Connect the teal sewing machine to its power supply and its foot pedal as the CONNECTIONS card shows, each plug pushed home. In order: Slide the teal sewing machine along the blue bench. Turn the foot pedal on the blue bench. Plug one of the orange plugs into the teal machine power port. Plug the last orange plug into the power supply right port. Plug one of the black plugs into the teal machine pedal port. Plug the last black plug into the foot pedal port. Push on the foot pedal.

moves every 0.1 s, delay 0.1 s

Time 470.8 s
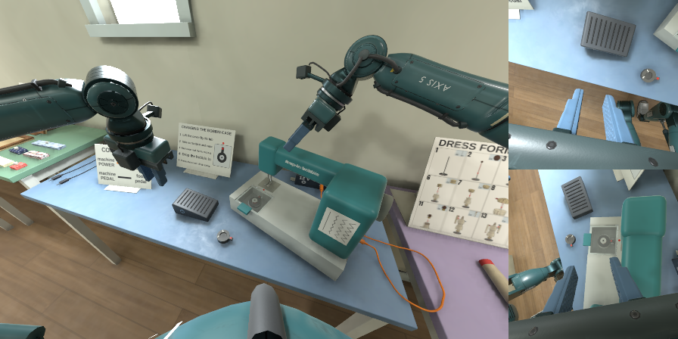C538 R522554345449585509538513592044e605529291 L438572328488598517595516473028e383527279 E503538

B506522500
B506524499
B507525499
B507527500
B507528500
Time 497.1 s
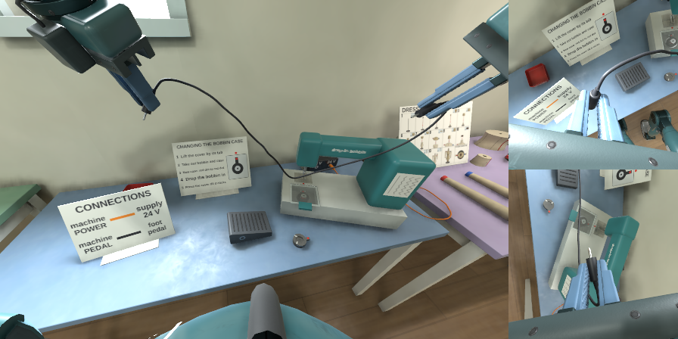C538 R575526324470585544461447575012e629527257 L456522321501588548587523456012e390508280 E503538

hold
hold
hold
hold
hold
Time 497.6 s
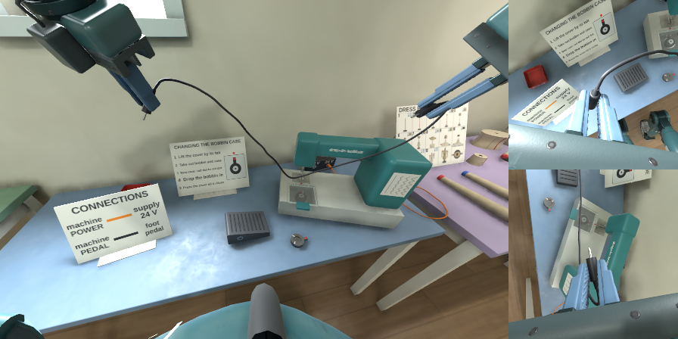C538 R575525324470585544461447576012e630527257 L456523321501588548587523456012e390508280 E503538

hold
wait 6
R511505495498501500500 L508505497500503501500
R523510490495503500500 L516510493499507501500
R536517489492505501500 L523514490499510502500
R544522491489507500500 L527516489499513503500
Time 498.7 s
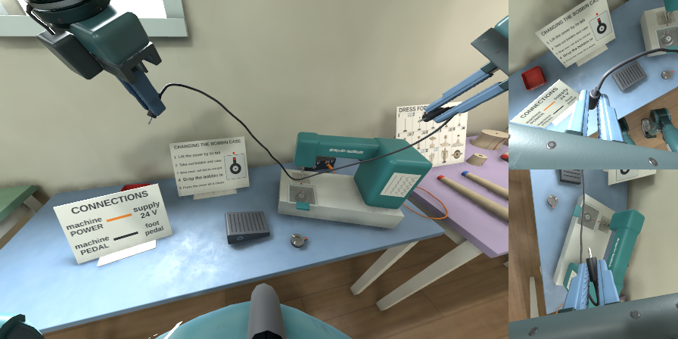C538 R580528322471586542463449578012e631529254 L459525320503588547585523452012e391508281 E503538

R547527496488508500500 L530519488499515503500
R548529501488509500500 L532521487499517503500
R547529505489509500500 L533522486499519503500
R546530508490509500500 L534522486499520504500e517499514
R544531512491509501500 L534523487499521504500
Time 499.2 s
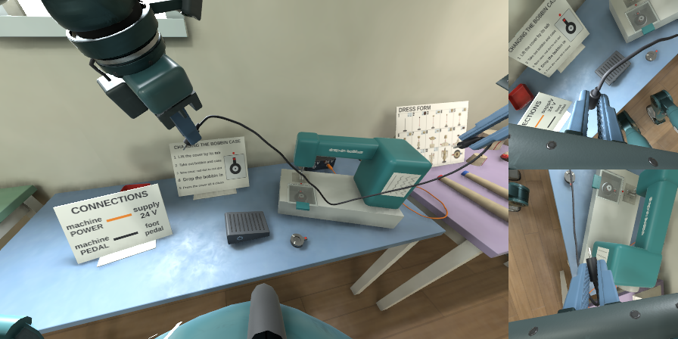C538 R604541321475593528475466591012e633534248 L475535313510589544566527430012e398508288 E503538

R543532514493509501500 L534523487499521504500
R540533517496508502500 L534523487500522503500
R538535518499508503500 L534522487500522503500
R535537519501507504500 L534523487500522503500
R533539520504507504500 L534523488501521503500
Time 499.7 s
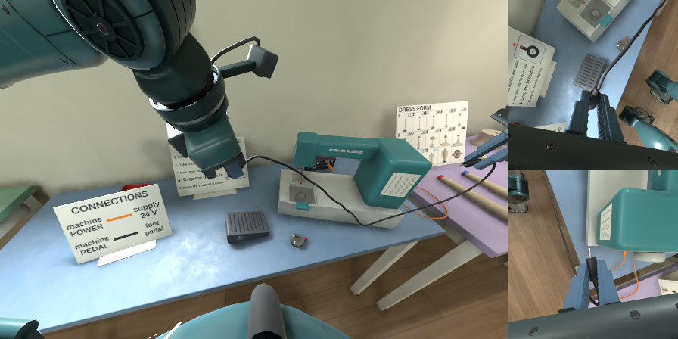C538 R626558330474594521491476597012e633537250 L494547307520591537532530410012e410510297 E503538

R528542520506506505500e499506501 L534523488501521502500
R523545518508505506500 L534523488501521502500
R517548516510504507500 L533524489501520502500e528509512
R511551514511503507500 L533523490501519501500e528509510
R504552510511503507500 L534523490502519501500
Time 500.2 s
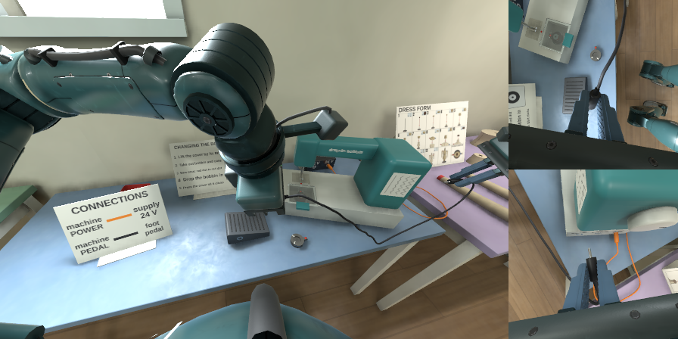C538 R640581339467588533504466594012e633542251 L512559301528591530495532406012e425514305 E503538

R498552507510502507500 L534523490502518500500
R492553503509501506500 L532522491502516500500
R488552501507501505500 L530520492502514500500
R486547498505501504500 L527517494502511500500
R486541497503501503500 L523516495502509499500
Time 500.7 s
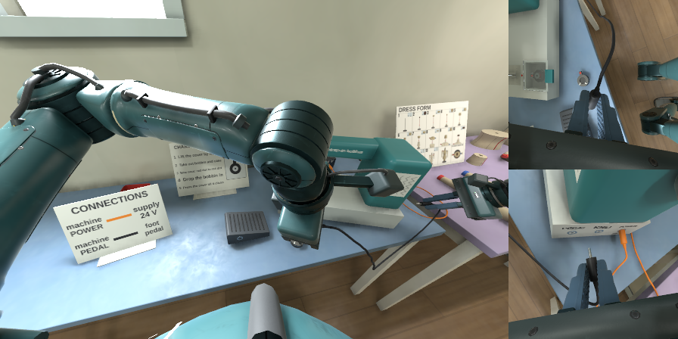C538 R639609343459578548512452587012e633550249 L529571296535591523465535413013e440521310 E503538

R488532497502500501500 L518513496501506499500
R490522498 L514509497
R495512498 L508505498
R498504499 L503502499500500500500
hold
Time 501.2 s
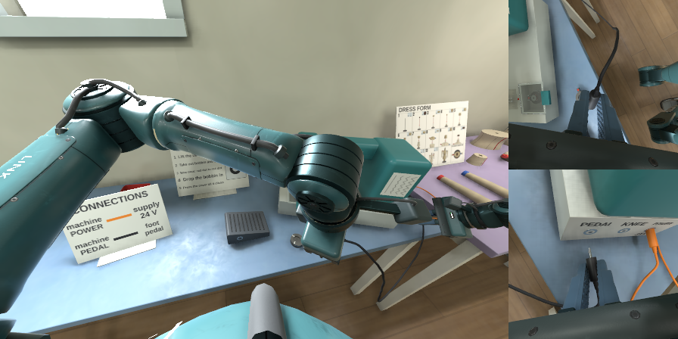C538 R634624342457575551513450585012e632554249 L538577294537590521458537417013e448524311 E503538

hold
hold
hold
hold
hold
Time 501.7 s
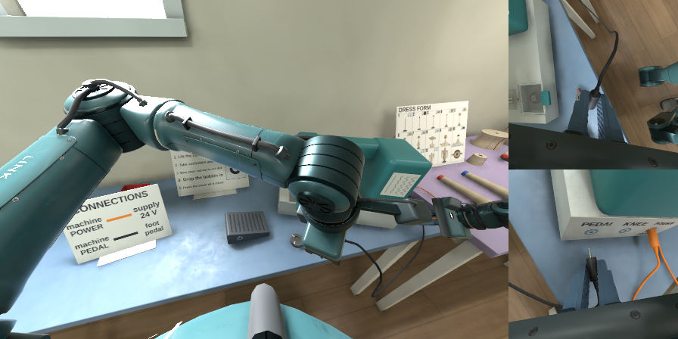C538 R633624342457575551513450586012e632554249 L538577294537590521458537417013e448525311 E503538

hold
hold
hold
hold
hold
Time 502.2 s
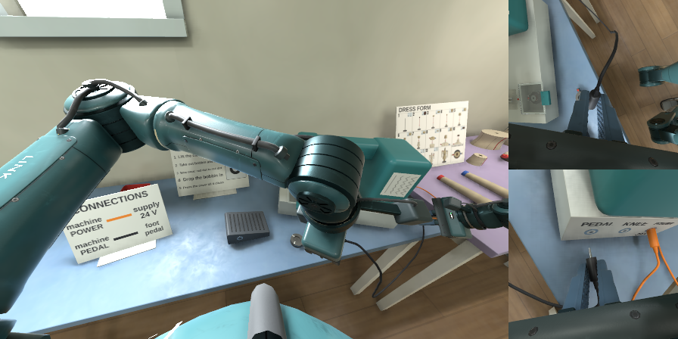C538 R634624342457575551513450586012e632554249 L538577294537590521458537417013e448524311 E503538

R496498503500500501500
R492496505
R490496505500500501500
R492498503500501501500
R494499502
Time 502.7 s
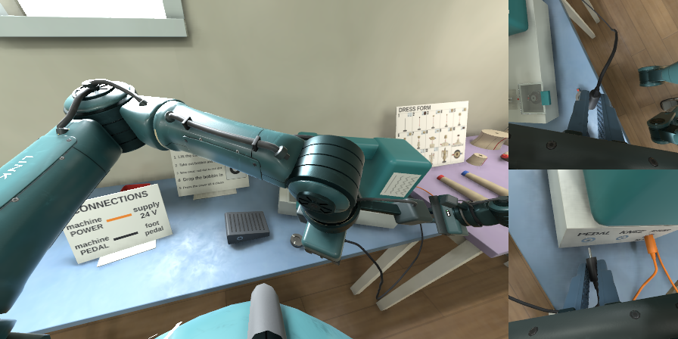C538 R631623343457575551514450586012e632554249 L538577294537590521458537417013e448524311 E503538

R496500501
R496500500
R496500500
R496500500
R496500501501499501500
